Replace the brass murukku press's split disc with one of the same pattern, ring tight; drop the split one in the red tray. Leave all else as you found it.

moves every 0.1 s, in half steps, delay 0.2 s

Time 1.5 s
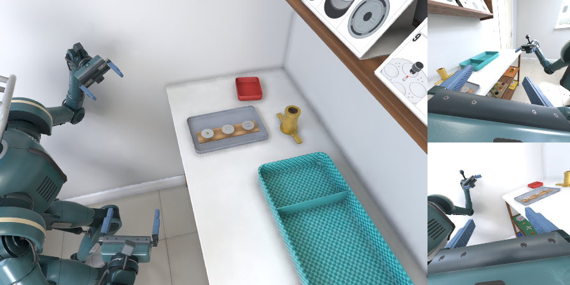C548 R438684353498507600600510502110e394739288 L403663459567507426428532438110e336729498

hold
R500496500 L500496500
R500484500e500484500 L500484500e500484500
R500470500e498468501 L500470500e499470498
R500458500e500458500 L500458500e500458500
R500450500e507454498 L500450500e502450507
R500450500e507454498 L500450500e502450507
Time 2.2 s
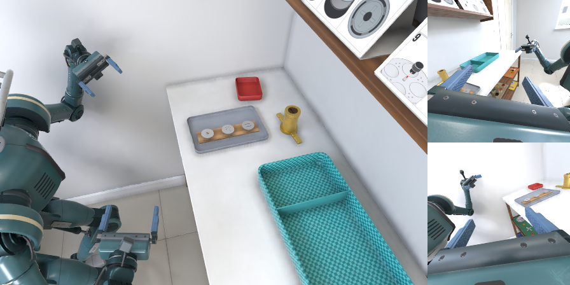C548 R438678353498507600600510502110e395733288 L403657459567507426428532438110e336722499

R500458500e501458498 L500458500e502458501
R500460500e500460500 L500460500e500460500
R500462500e498460501 L500460500e501462498
R500460500e498460501 L500460500e501460498
R500458500e500458500 L500460500e500460500
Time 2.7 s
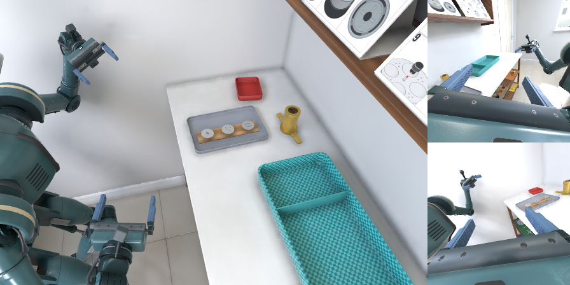C548 R438666353498507600600510502110e396723287 L403645459567507426428532438110e336712499

R500462500e500462500 L500462500e498462499
R500472500e493466502 L500470500e498470493
R500486500e491480504 L500486500e496484491
L500498500
hold
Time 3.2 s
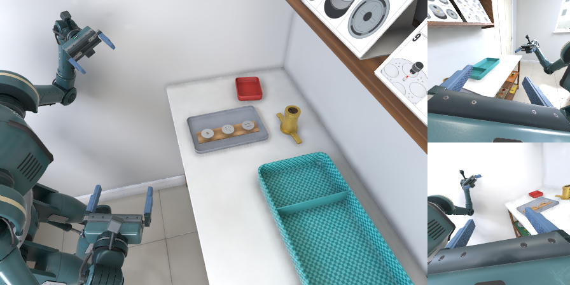C548 R438657353498507600600510502110e395712287 L403636459567507426428532438110e336702499

hold
hold
hold
B504499503
B514497509
B527494516
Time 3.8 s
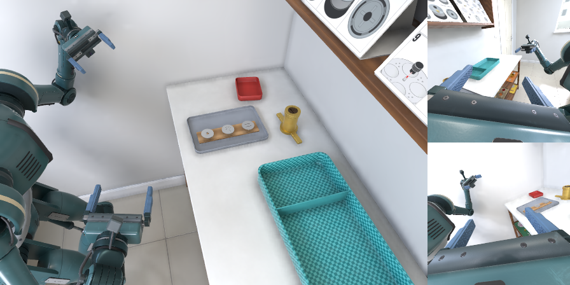C548 R438657353498507600600510502110e394711288 L403636459567507426429532438110e336701498

B540491522
B549489528
B555488532
B558488535
B559488535
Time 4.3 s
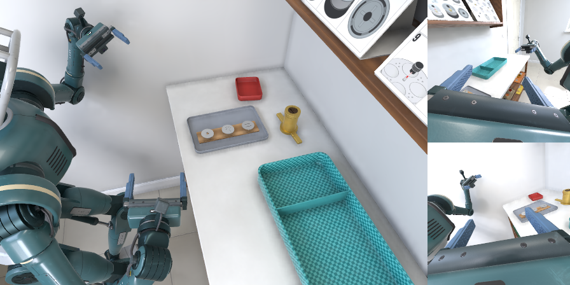C548 R464657365488507599599510511110e426711296 L418636468574507433435532431110e348701500

B558489534
B552489531
B544491526
B534493520
B521495513
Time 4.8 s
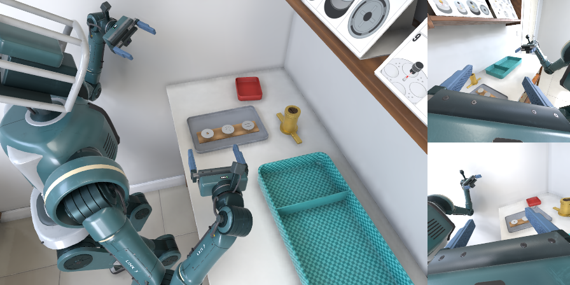C548 R495657385476507597597510523110e466711312 L438636481582507442444532424110e364701505

B508498505
hold
hold
hold
hold
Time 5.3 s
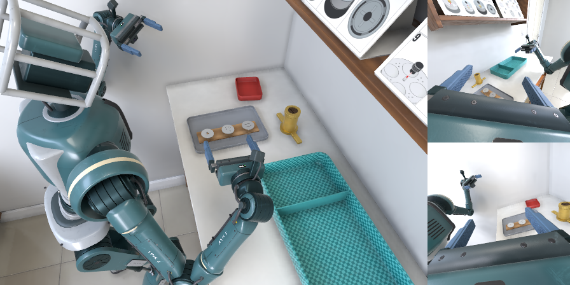C548 R500656389474507596596510525110e474711316 L440636484583507444445532423110e366701506

hold
hold
hold
R500496504503498499500
R499488511507496499500e505498503
R499480518512494500500e509496505
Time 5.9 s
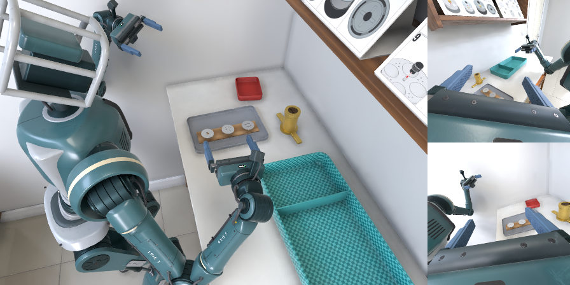C548 R500656390473506596596509526110e474711316 L440636484583507444445532423110e366701506

R501472526516492500500e513496510
R502464533522490501500e515496513
R503460536526490503500e519494515
R504454541529492505500e522492517
R509450549531492506500e526490519
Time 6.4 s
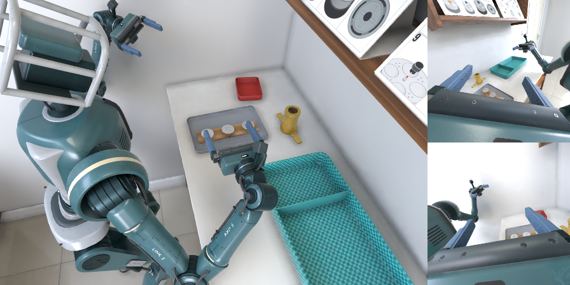C548 R500649396466492594594505534110e477710318 L441636484583507444445532423110e366701506

R513450554532494509500e528486523
R520452557530498512500e528484523
R528456564528502516500e530482524
R536464571524506518500e529480526
R543476579520510521500e531476527
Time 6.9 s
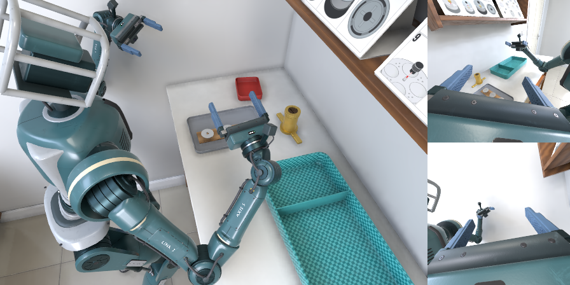C548 R504636411463463585591502540110e484706324 L441636484583507444445532423110e366701506

R549490588512516523500e532474525
R555508593503522523500e530472524
R559526595495526520500e528470523
R561546596488530521500e529468521
R564566594480532519500e528466520
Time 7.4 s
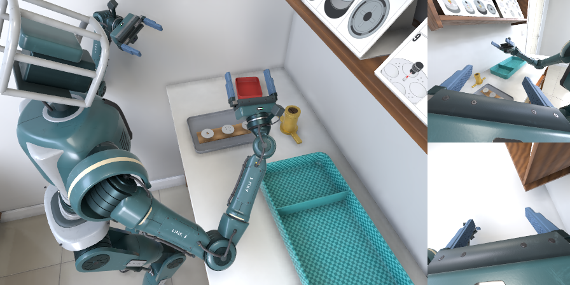C548 R516633435484448584594516529110e493700331 L441636484583507444445532423110e366701506

R565582585472534514500e525464516
R563596575465536510500e523464515
R562606558461536508500
R562612542459536504500e521464512
R561614525456534501500e519464511
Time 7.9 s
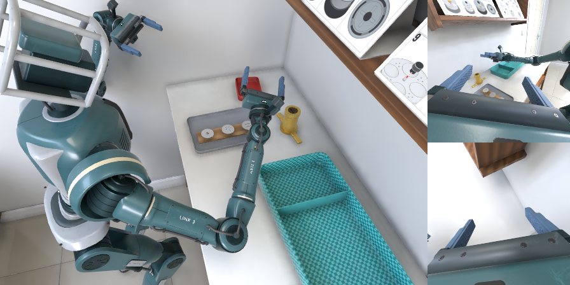C548 R535657460521473594594531488110e501689338 L441636484583507444445532423110e366701506

R556610511455530498500e517464510
R555600496456528496500e514468508
R549588486459526495500e512470507
R543576481464522496500
R538564478470518497500
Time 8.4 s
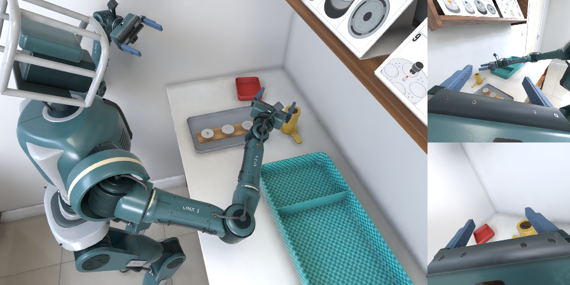C548 R549683463545506589587517455110e505682341 L441636484583507444445532423110e366701506

R529548477476514498500
R522534481480512498500
R514522487488508498500
R505510496
R500504500497500501500
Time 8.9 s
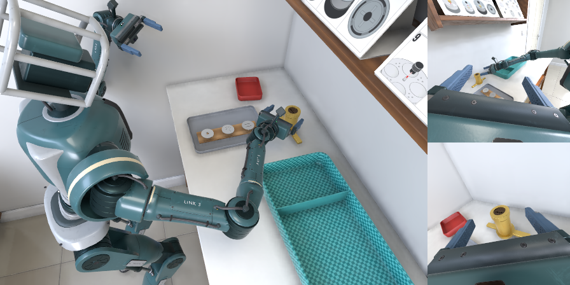C548 R558698458558525577580501440110e507676342 L441636484583507444445532423110e366701506

hold
hold
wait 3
R498500499
hold
hold
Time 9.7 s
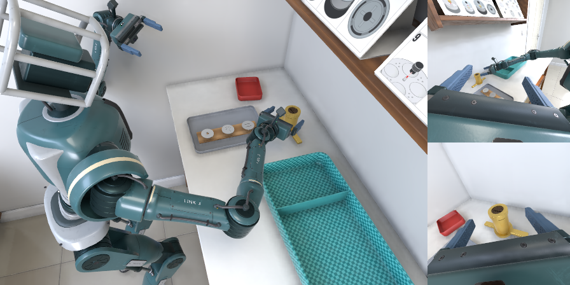C548 R558699457558526577580500439110e507675342 L441636484583507444445532423110e366701506

hold
R505518507500500500474
R511536518
R515556527
R521566532
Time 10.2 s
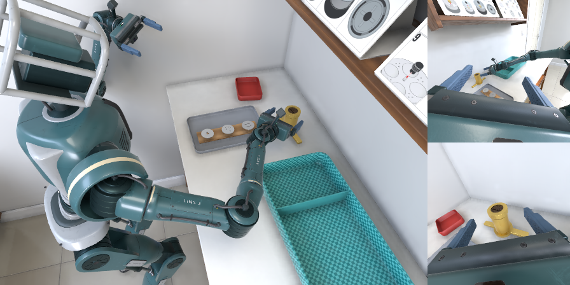C548 R559701458558526577580500439100e507676343 L440636484583507444445532423110e366701506

R520558534
R519540531
R521528528
R521522528
R519516527500502500500
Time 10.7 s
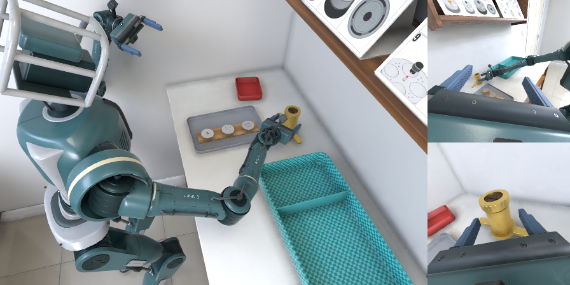C548 R564715467558526577580500440084e503685356 L440636484583507444445532423110e366701506

R519512524
R511506513
hold
R501500498
R500500500500500500460
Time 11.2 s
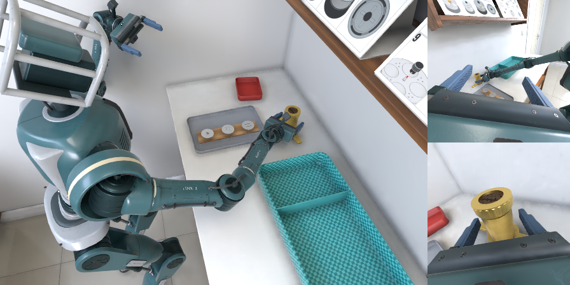C548 R568719473559526577579500439084e500687367 L441636484583507444445532423110e366701506

R500500500500500500460
R500500500500500500460
R500500500500500500460
R500500500500500500460
R500500500500500500460
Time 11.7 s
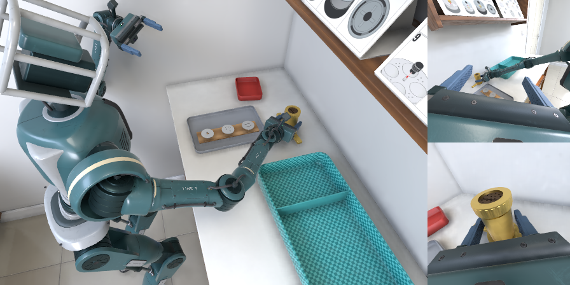C548 R568719473559526577579500439060e500687367 L440636484583507444445532423110e366701506

R500500500500500500490
R500500500500500500490
R500500500500500500490
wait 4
R500486500
R500470500
R501446503
R499434502
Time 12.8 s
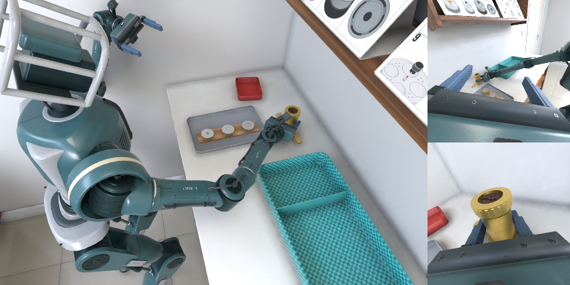C548 R568719473559526576579500439053e501686366 L441636484583507444445532423110e366701506

R497442501
R500460500503500499500
R499476502
hold
hold
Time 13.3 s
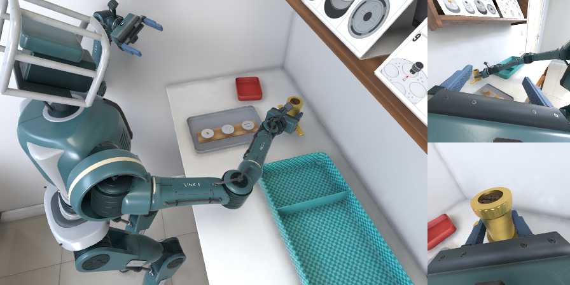C548 R568707473559526576579500439053e505677364 L441636484583507444445532423110e366701506

hold
hold
R497492498
R497492498501500498500
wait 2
R485494487501498498500
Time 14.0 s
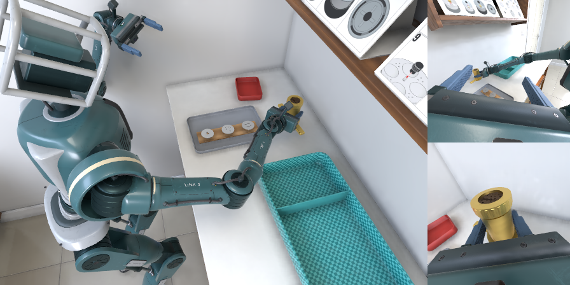C548 R568706473559526576579500439053e505677363 L441636484583507444445532423110e366701506

R466494474501496498500
R447496456501494498500
R432494446501492498500
R420496439501490498500
R415494436503490499500e489516409
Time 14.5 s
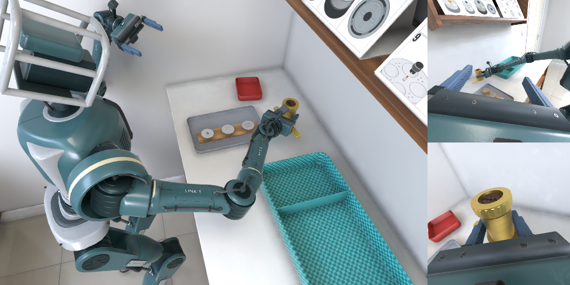C548 R561706467557526578581500441053e506678354 L441636484583507444445532423110e366701506

R414498433501490498500e482516410
R414496433501490498500
R412496432501490498500
R409496433501490498500
R414496433501490498500
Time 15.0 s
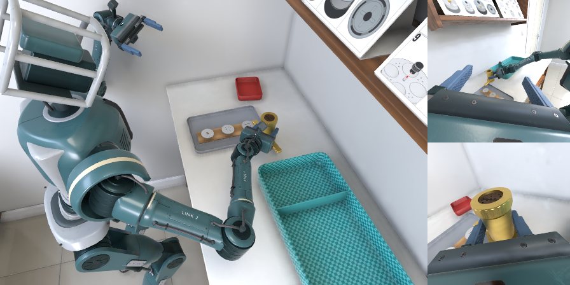C548 R539707449550526583585500448053e503681329 L441636484583507444445532423110e366701506

R413498435500490500500
R418500438500490500500
R427498443501492498500
R446498458501494498500
R463498472
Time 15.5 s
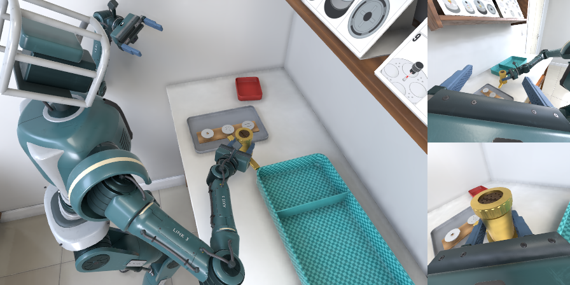C548 R513707428542526587590500457053e493679304 L441636484583507444445532423110e366701506

R480496486
R493496496
hold
R497498501500498500500
R498496499
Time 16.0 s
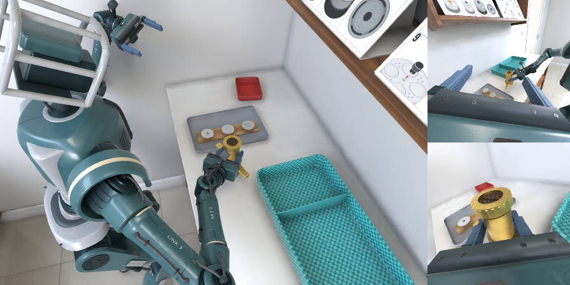C548 R507707423540526588591499458053e490678301 L441636484583507444445532423110e366701506

hold
R500494500503500499500
L500500500
L506502501501502498500
R498496499 L514504503501504498500e519504499
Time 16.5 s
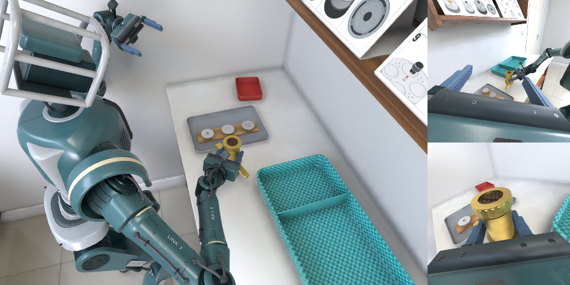C548 R507707423540526588591500459053e490678301 L441636484583507444445532423110e366701506

L523506504501508498500e531506497
L531510502502510497500e539506497
L540512498505512496500e546506496
L551516492507514495500e556504495
L560518483509518496500e563502494
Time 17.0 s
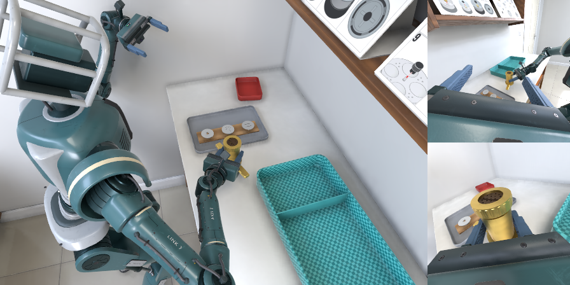C548 R507707423540525588591500459053e490678301 L446638485580506440442534426110e372702505

L569520475512522495500e573496493
L577522461515524494500e579490490
L583524443519528495500e586484486
L582526427525532496500e591476485
L581528413531534494500
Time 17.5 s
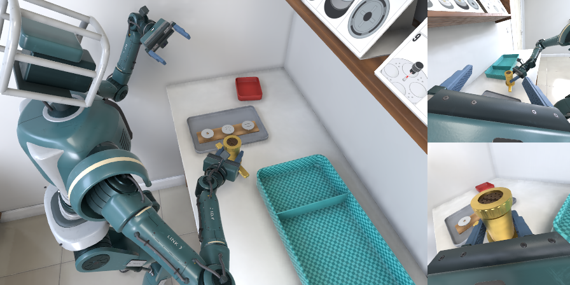C548 R507707423540525588591500459053e490678301 L464643479567510426431544443110e391702504

L579530400534536492500
L572536389541540493500
L562540381545542493500
L551544384548540493500
L541550390551540492500e574434462
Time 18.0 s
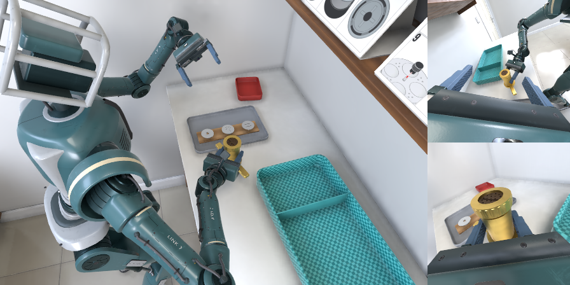C548 R507707423540525588591500459053e490678301 L487652453539532414420559486110e417692498

L533556401555540492500e566428459
L526558418558538491500e560428455
L518556435558538491500e552428453
L515554453555534492500e544430454
L515548469554530494500e535434453
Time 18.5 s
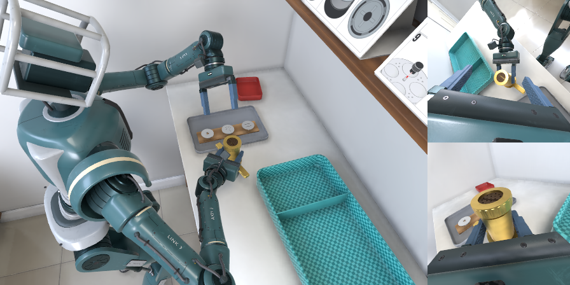C548 R507707423540525588591500459053e490678301 L499668423508575434433553552110e441669483

L513540485551526494500e528442454
L512530495547522494500e520448461
L511524504543520497500e516452463
L510516510536516497500e511460467
L509510512530512496500
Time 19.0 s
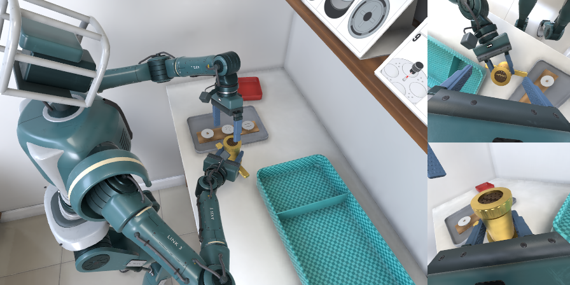C548 R507707423540525588591500459053e490678301 L503679417500596472452524585110e447656473

L508506511524508498500
L505502507516506500500
L503500504507504499500
L499500502503500499500
hold
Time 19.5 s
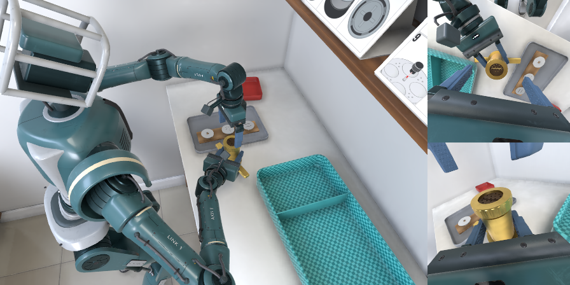C548 R507707423540525588591500459053e490678301 L505682420499600499463501593110e450648466

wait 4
L498498499
hold
hold
L498500499500502500464
L498504499500514500500e496486507
L501508498500528500500
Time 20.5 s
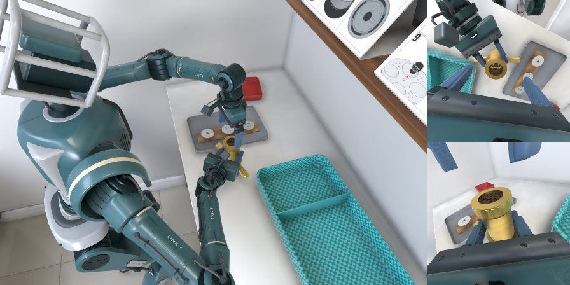C548 R507707423540525588591500459053e490678301 L505682420500600500463500593110e450648466

L503514499500546500500e494478506
L504520497500560500500e499486502
L507520499500570500500e501502498
L505526498500576500500
L504528497500568500500
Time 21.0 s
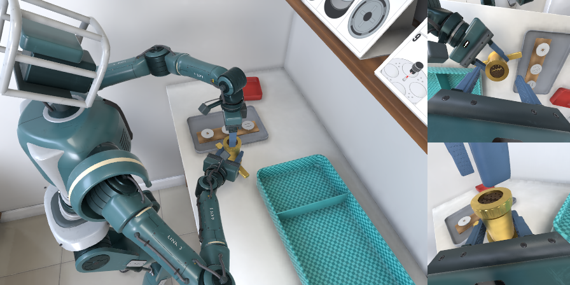C548 R507707423540525588591500459053e490677301 L506685420500600500503500600074e449645466

L504526497500552500500
L503528499500532500500
L500526500501512498460
L500516500501504498460
L498504499500500500460
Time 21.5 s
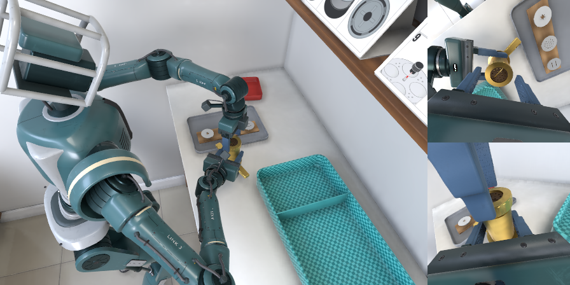C548 R507707423540525588591500459053e490677301 L507693419500600500549500587074e449648466

L498500499500498500460
L498498499500500500490
L498500499500500500490
L498500499500500500490
hold
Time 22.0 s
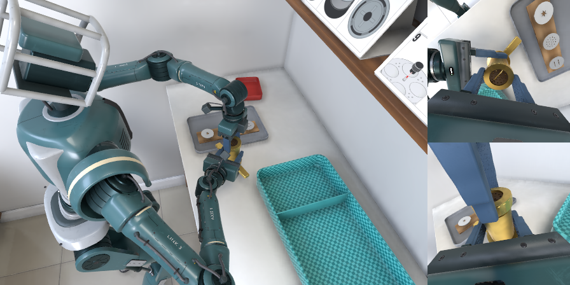C548 R507707423539525588591500459053e490677300 L507695419501600501550499587059e449649466

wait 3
L498498499500472500500
L498498499500442500500
L498500499498414499500
L498500499498394499500
L498500499498386499500
L498498499498384499500
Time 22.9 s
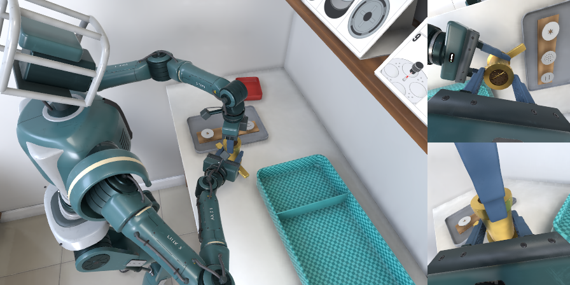C548 R507707423539525588591500459053e490677300 L507695419501600501511499599059e449649466

L498498499498384499500
L498500499498384499500
L498500499500384500500
L498500499500384500500e502506497
L498500499498384499500
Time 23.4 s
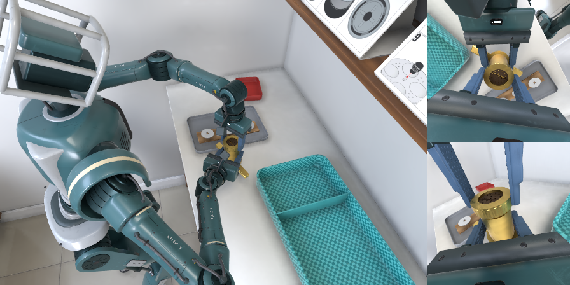C548 R507707423539525588591500459053e490677300 L507695419501600500416500555059e449649466

L497500501498384499500
L499500502500384500500
L500498500500382500500
L498498499500384500500
L498498499500384500500
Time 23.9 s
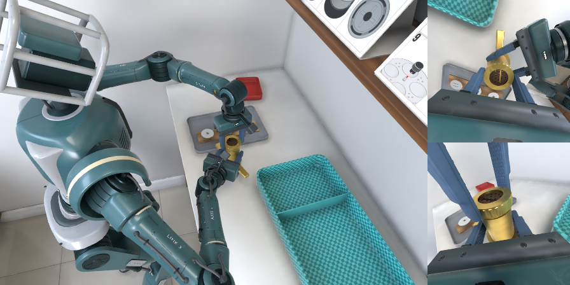C548 R507707423539526588591500459053e490677301 L507695419501600500414500449059e449650467

L498500499500384500500
L498500499500384500500
L498500499498382499500
L497500501498384499500e504510497
L497498501500384500500
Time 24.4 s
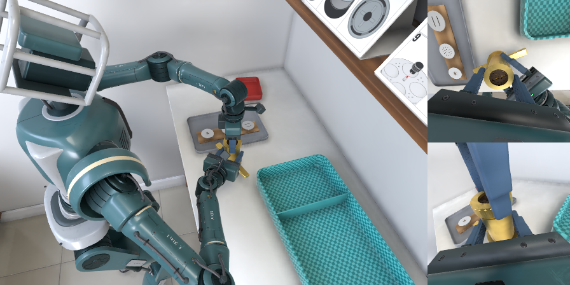C548 R507707423539525588591500459053e490677301 L507695419501600500508500400059e450650466

L498500499500384500500
L498498499500384500500
L498500499498384499500
L498500499498382499500
L498500499499388502500
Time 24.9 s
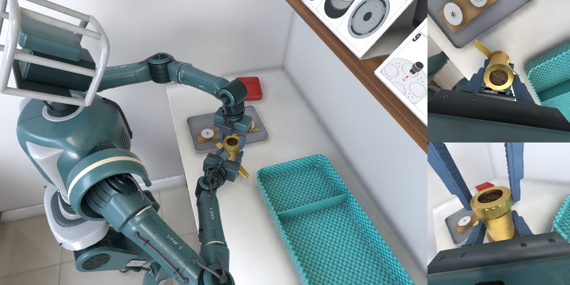C548 R507707423539525588591500459053e490677301 L507694419501600500593499463059e450651466

L498498499499412502500
L498498499500438500510
L497500501500468500509
hold
hold
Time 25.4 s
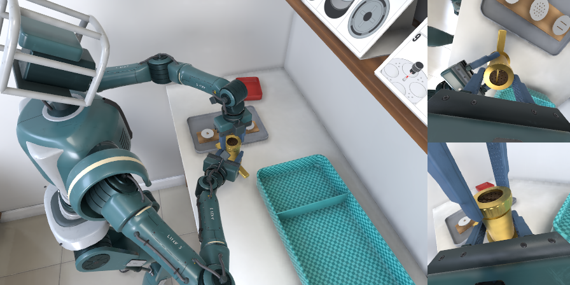C548 R507707423539525588591500459053e490677300 L507694419501600501586499551062e450652466

L500498500500504500500
L500498500500528500500
L500498500500556500500
L500500500500584500500
L498500499499604502500
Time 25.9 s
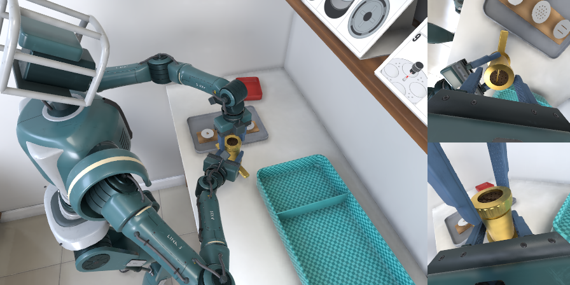C548 R507707423540525588591500459053e490677301 L507694419500600500589499546068e450652466

L498500499501612503500
L500500500502616501500
L500498500500616500500
L497498501500618500500
L497500501500618500500e498506503
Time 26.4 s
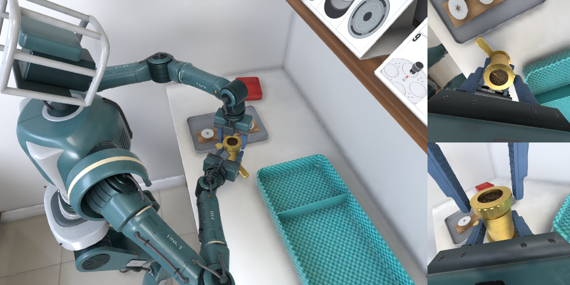C548 R507707423540525588591500459053e490677301 L507695419500600500588500453068e450650466

L500500500500616500500
L500498500502616501500
L498498499502616501500
L498500499500616500500
L500500500500618500500
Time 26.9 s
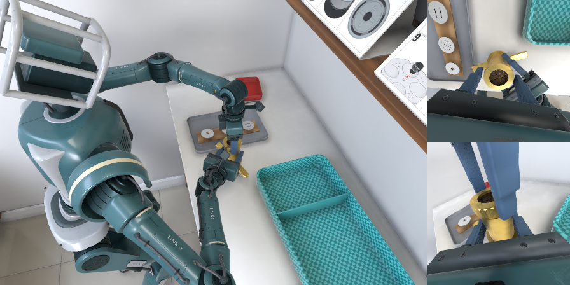C548 R507707423539525588591500459053e490678300 L507694419500600500497500400068e450650466

L500500500500616500500
L498500499500616500500
L500498500502614501500
L500498500502614501500
L498500499501618503500
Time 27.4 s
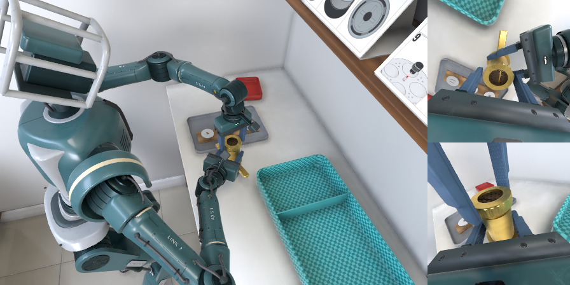C548 R507707423540525588591500459053e490678300 L507695419501600500408501460068e449650467

L497500501499618502500
L500498500500616500500
L500498500500616500500
L498500499502618501500
L499500502502614501500
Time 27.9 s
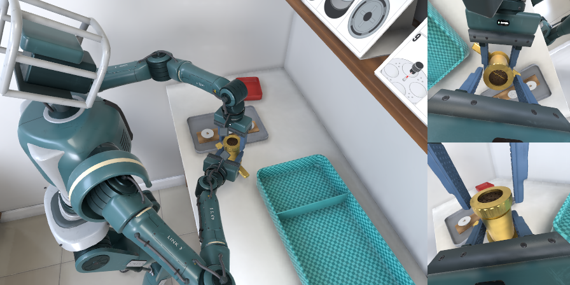C548 R507707423539525588591500459053e490678300 L507694419500600500423500564068e449649466

L500500500500614500500
L498500499500612500500
L498500499502590501500
L500498500502562501460
L498498499500532500460
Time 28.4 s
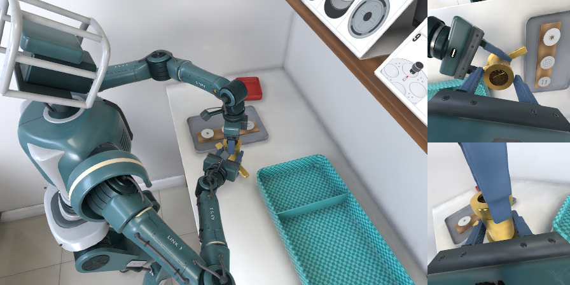C548 R507707423539525588591500459053e490678300 L507695419501600500522500598068e449648467

L498500499500510500460
L498500499500500500460
L498500499500498500490
L500500500500498500490
L500500500500500500490
